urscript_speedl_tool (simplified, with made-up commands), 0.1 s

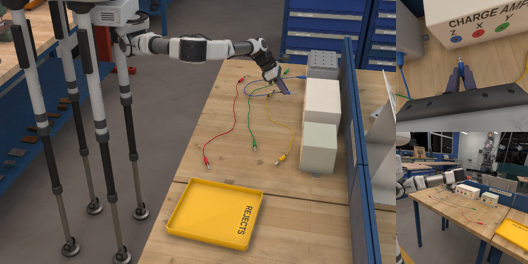R 351 911 1688, 55 82 -13, -23 0 -97, 12. Base. Camera 971, -1 55 83, 100 1 0

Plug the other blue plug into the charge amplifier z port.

speedl(in_tool([0.050, 0.003, 0.035, 0.00, 0.00, 0.00]), a=5)
rq_move(255)
set_base([0.000, 0.000, 0.00])
